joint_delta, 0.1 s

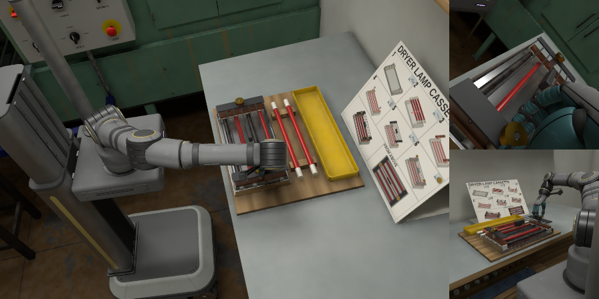R joints 59 67 70 55 -25 99 -106, 490 -165 99, 1 0 -100, -16 99 0, 25, tips 17 20 105, 21 57 105, 4 56 106. Torso joints 521. Base. Camera 460 -816 1009, -6 63 -78, 99 -8 -13

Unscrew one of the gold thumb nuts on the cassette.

R495503498492500507500504t498499500i500502500m500503500 B500500500
